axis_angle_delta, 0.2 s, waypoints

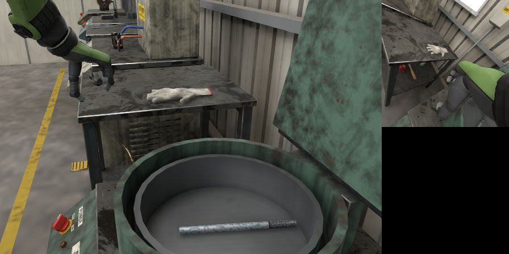R 362 -375 232, 6 -4 -100, 98 -19 7, 38, tips 15 9 118, 16 81 114, 6 44 74, -10 40 66. Camera -163 -931 486, 79 44 -42, 49 -87 1

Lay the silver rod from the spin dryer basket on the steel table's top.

position: 0.1 -2.4 0.2; rotation: -0.19 -0.29 -0.94 9.6; gripper: 3.1; thumb: 0.0 0.5 -0.9; index: 0.0 -0.4 -0.7; middle: 0.0 0.0 0.0; ring: 0.0 0.0 0.0
